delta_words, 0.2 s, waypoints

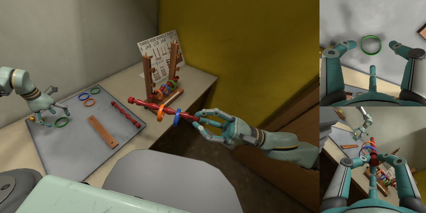R 127 316 221, -94 -4 35, 35 -26 90, 19, tips 0 -15 146, 16 10 146, -16 10 145. L -548 492 366, 0 100 0, 94 0 34, 85, tips 0 51 147, 44 -25 147, -44 -25 146. Base. Head 12 48. Camera 552, 0 75 67, 100 0 0

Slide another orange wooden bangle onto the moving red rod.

R right 1 tipleft 1 close 14t500520489i467485474m530486480 L left 5 down 5 away 1 tipaway 0 close 1t500500500i500500500m500500500 B500500500 E499500
